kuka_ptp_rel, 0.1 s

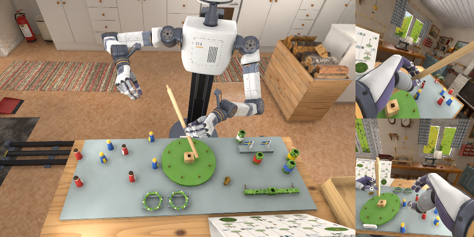R joints 42 80 -28 121 81 -39 48, 540 -266 314, 29 60 -74, 94 -3 35, 36, tips 15 21 125, 23 72 126, 6 73 126, -10 40 66, -21 39 60. L joints 33 19 -33 106 30 -35 67, 622 -27 228, 27 -90 -35, -93 -15 -33, 9, tips 15 -34 124, 24 -58 126, 6 -58 125, -10 -42 56, -22 -42 51. Torso joints 686. Base. Camera 1194 5 891, -68 -9 -72, -18 98 4

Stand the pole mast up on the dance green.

R: PTP_REL {A1 -0.04, A2 0.05, A3 0.01, A4 -0.02, A5 0.08, A6 0.07, A7 -0.06}
L: PTP_REL {A1 -0.85, A2 -0.39, A3 -0.29, A4 -0.32, A5 -0.75, A6 0.82, A7 -0.18}
L: GRIP(0.0)
